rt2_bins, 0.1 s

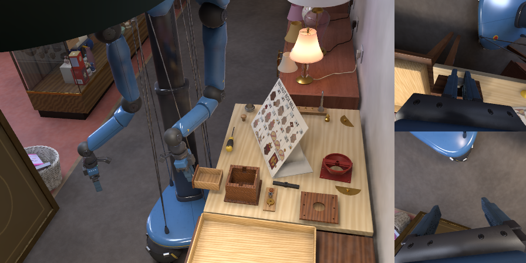R 132 -449 726, 0 0 -100, 98 22 0, 94. L 376 27 896, 11 22 -97, -94 35 -2, 17. Base. Camera 1626 31 2111, -79 3 -61, 12 99 -10

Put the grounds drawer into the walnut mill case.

0 128 128 128 128 128 128 0 121 133 118 128 129 127 254 128 128 128
